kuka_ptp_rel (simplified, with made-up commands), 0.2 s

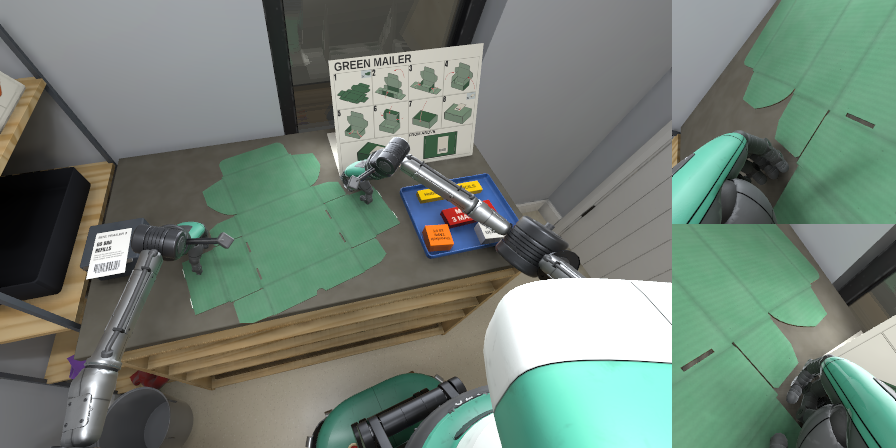R joints 66 19 -49 70 42 -74 16, 652 -87 -2, -11 -4 -99, 94 32 -12, 19, tips 17 23 106, 17 70 107, 6 44 75, -10 40 66, -21 39 60. L joints 83 61 -79 86 69 -59 11, 606 344 20, -9 16 -98, -96 25 12, 59, tips 15 -10 124, 20 -84 125, 4 -84 125, -12 -85 122, -27 -87 110. Torso joints 220. Base. Camera 174 176 679, 51 -21 -84, -38 -93 1

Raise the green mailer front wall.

R: PTP_REL {A1 -1.30, A2 0.80, A3 -0.19, A4 4.34, A5 -1.15, A6 -1.92, A7 3.45}
R: GRIP(19.6)
R: SET_index({index_x -1.0, index_y 0.2, index_z 0.6})
L: PTP_REL {A1 -0.34, A2 0.73, A3 0.07, A4 1.39, A5 -0.05, A6 0.21, A7 0.05}
L: GRIP(59.4)
L: SET_index({index_x 1.0, index_y -0.7, index_z -0.2})
